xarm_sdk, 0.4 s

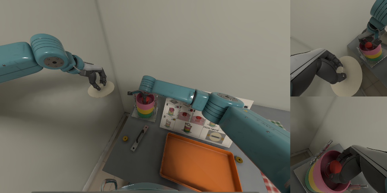R 570 1 161, 0 -1 -100, 100 -2 0, 45, tips 16 15 124, 21 76 125, 5 75 125. L 500 217 327, 0 0 -100, -97 26 0, 20, tips 16 -28 124, 22 -63 125, 4 -62 125. Base. Head 0 46. Camera 134 0 629, 69 0 -72, 0 -100 0
right.set_servo_cartesian([570.3, 1.2, 161.1, -179.8, 0.4, 89.0])
right.set_gripper_position(399)
right.move_thumb(15.9, 15.4, 124.1)
right.move_index(20.5, 75.5, 125.2)
right.move_middle(4.5, 75.4, 124.7)
left.set_servo_cartesian([500.0, 217.0, 327.1, 179.9, 0.2, -105.0])
left.set_gripper_position(178)
left.move_thumb(16.2, -27.5, 124.2)
left.move_index(21.7, -63.0, 125.2)
left.move_middle(4.4, -62.4, 124.8)
base.move(0.0, 0.0, 0.0)
head.move(0.0, 46.0)

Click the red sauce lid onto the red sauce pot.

right.set_servo_cartesian([570.5, 1.3, 158.0, -179.9, 0.4, 89.0])
right.set_gripper_position(267)
right.move_thumb(16.6, 23.0, 123.2)
right.move_index(20.2, 71.8, 124.7)
right.move_middle(4.1, 72.1, 124.7)
left.set_servo_cartesian([500.1, 217.0, 327.3, 179.9, 0.2, -105.0])
left.set_gripper_position(46)
left.move_thumb(16.8, -42.6, 120.2)
left.move_index(20.3, -54.3, 122.9)
left.move_middle(4.8, -54.5, 121.3)
base.move(0.1, -0.1, 0.0)
head.move(0.2, 46.0)
